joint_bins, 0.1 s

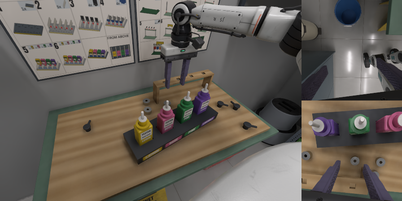R joints 113 57 -111 82 -78 90 -145, 505 -394 163, -1 0 -100, 22 98 0, 59. L joints 126 102 -122 143 -92 97 -137, 250 360 98, 0 0 -100, 0 -100 0, 128. Torso joints 390. Base. Head -32 42. Camera 141 -45 506, 63 -40 -67, -53 -85 0

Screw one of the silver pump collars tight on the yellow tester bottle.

120 124 128 124 126 120 127 118 128 128 128 128 128 128 128 255 128 128 128 128 128 128
